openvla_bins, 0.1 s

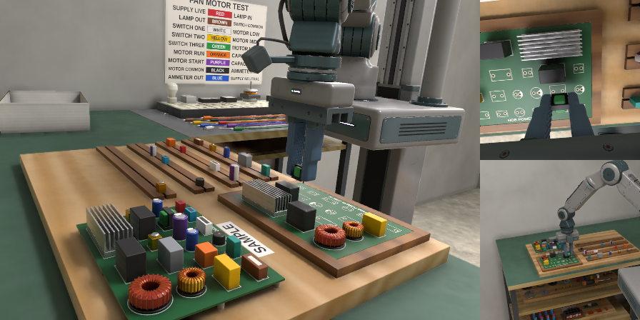R 85 12 516, -6 96 27, -56 -26 79, 19. Camera 216, 6 -96 -26

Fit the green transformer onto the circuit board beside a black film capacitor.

128 132 129 128 128 128 1
